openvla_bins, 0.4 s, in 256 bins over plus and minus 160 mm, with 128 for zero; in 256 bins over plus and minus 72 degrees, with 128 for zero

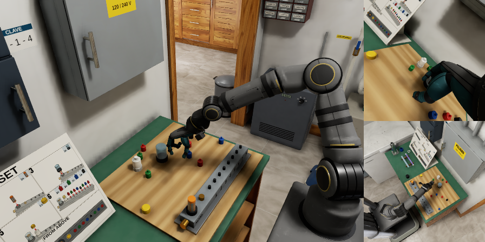R -14 114 971, -4 90 43, -92 -20 34, 21, tips 13 16 104, 13 62 105, 6 36 62. Base. Camera 1579, -2 -82 -57

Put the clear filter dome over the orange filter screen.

88 98 169 139 130 124 66 128 128 128 128 128 128 128 128 128 128 128 128
